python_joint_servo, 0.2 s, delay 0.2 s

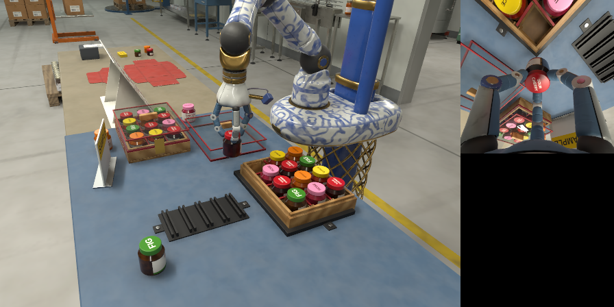R joints 4 43 53 84 -36 70 41, 512 251 132, 0 -1 -100, 97 22 0, 37, tips 0 -26 147, 22 14 146, -23 14 146. Torso joints 515. Base. Camera 879 1001 545, -38 -78 -49, -90 43 2
arm.servo_j([0.068, 0.752, 0.922, 1.475, -0.622, 1.226, 0.712])
arm.gripper.move(0.037)
arm.move_thumb(0.000, -0.026, 0.147)
arm.move_index(0.022, 0.014, 0.146)
arm.move_middle(-0.023, 0.014, 0.146)
torso.move(0.515)
base.move(0.000, 0.000, 0.000)

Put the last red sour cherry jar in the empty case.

arm.servo_j([-0.083, 0.645, 0.808, 1.533, -0.500, 1.177, 1.449])
arm.gripper.move(0.022)
arm.move_thumb(0.000, -0.011, 0.141)
arm.move_index(0.005, 0.002, 0.136)
arm.move_middle(-0.005, 0.003, 0.137)
